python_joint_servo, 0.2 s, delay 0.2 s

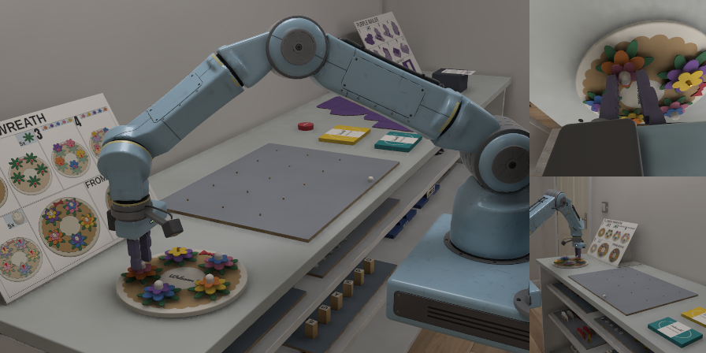R joints -30 56 12 71 -30 64 19, 575 380 47, 0 0 -100, 14 -99 0, 21. Torso joints 493. Base. Camera -142 1138 563, 48 -81 -34, -86 -51 -3
arm.servo_j([-0.529, 0.983, 0.212, 1.233, -0.523, 1.112, 0.337])
arm.gripper.move(0.021)
torso.move(0.493)
base.move(0.000, 0.000, 0.000)

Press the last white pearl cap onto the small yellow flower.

arm.servo_j([-0.473, 0.874, 0.218, 1.385, -0.503, 1.062, 0.324])
